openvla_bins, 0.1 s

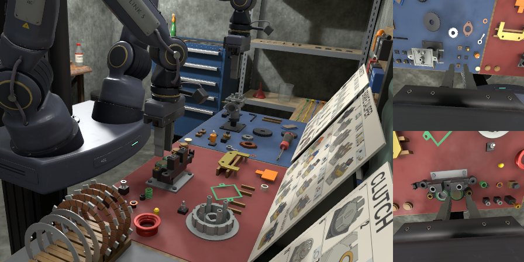R -78 41 801, -8 94 34, -40 28 -87, 30. L 123 -180 1082, -7 94 34, -40 28 -87, 17. Base. Camera 411, 8 -94 -34

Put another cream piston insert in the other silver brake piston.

123 127 109 128 128 128 69 115 140 127 128 128 128 74 128 128 128
